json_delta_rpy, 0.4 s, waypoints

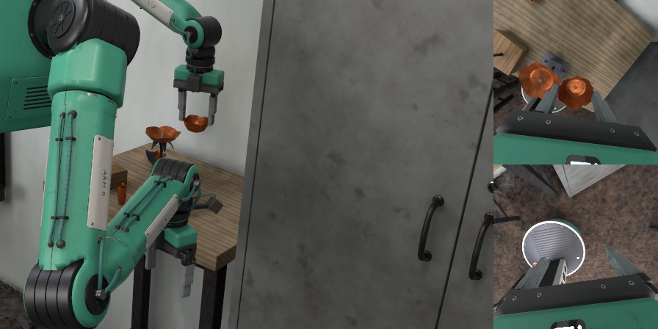R 248 -247 53, 0 0 -100, 0 -100 0, 110. L 542 87 233, 1 -1 -100, 58 -81 1, 62. Camera -494 -1278 819, 62 69 -38, 77 -63 10

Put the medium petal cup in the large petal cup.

{"right": {"position": {"x": -0.2, "y": 0.7, "z": 0.3}, "rotation": {"roll": 0.0, "pitch": 0.0, "yaw": -0.1}}, "left": {"position": {"x": -28.5, "y": 69.5, "z": -2.9}, "rotation": {"roll": 0.1, "pitch": 0.4, "yaw": -1.1}, "grip": 0.48}}
